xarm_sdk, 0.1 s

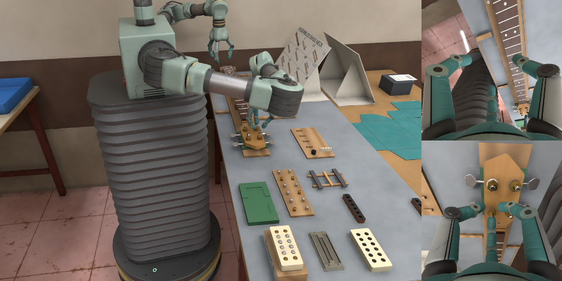R 400 -130 82, 0 0 -100, -80 60 0, 27, tips 0 -22 147, 18 10 146, -19 11 146. L 381 373 187, 1 0 -100, 100 4 1, 81, tips 0 49 147, 42 -24 146, -42 -25 147. Base. Camera -21 -1134 709, 19 82 -55, 97 -24 -2
right.set_servo_cartesian([400.1, -130.2, 82.3, -180.0, 0.3, -127.1])
right.set_gripper_position(161)
right.move_thumb(0.0, -21.8, 146.5)
right.move_index(18.5, 10.4, 146.2)
right.move_middle(-18.6, 10.5, 146.5)
left.set_servo_cartesian([380.8, 372.6, 187.4, 179.5, 0.2, 92.1])
left.set_gripper_position(486)
left.move_thumb(0.0, 49.1, 147.0)
left.move_index(41.5, -24.1, 146.1)
left.move_middle(-42.1, -24.6, 146.7)
base.move(0.0, 0.0, 0.0)

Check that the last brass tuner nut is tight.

right.set_servo_cartesian([394.7, -165.9, 71.3, -179.5, 0.0, -110.1])
right.set_gripper_position(162)
right.move_thumb(0.0, -21.6, 146.5)
right.move_index(18.5, 10.5, 146.2)
right.move_middle(-19.0, 10.6, 146.6)
left.set_servo_cartesian([380.7, 372.0, 187.6, 179.4, 0.2, 92.0])
left.set_gripper_position(488)
left.move_thumb(0.0, 48.9, 147.0)
left.move_index(41.3, -24.5, 146.1)
left.move_middle(-42.3, -24.5, 146.6)
